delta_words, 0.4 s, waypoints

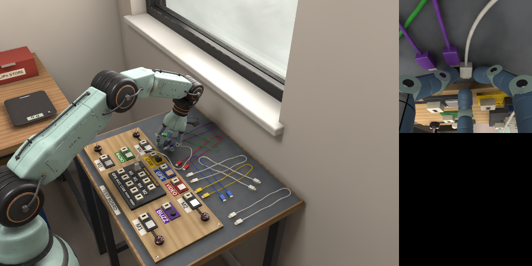R -129 912 1106, -38 91 -17, -6 -21 -98, 21, tips 0 -18 147, 17 10 147, -16 9 147. Base. Camera 934, 0 61 79, 100 0 0

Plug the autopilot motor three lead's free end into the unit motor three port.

R down 5 tipaway 0 close 2t500501500i497498500m502499500 B501500500
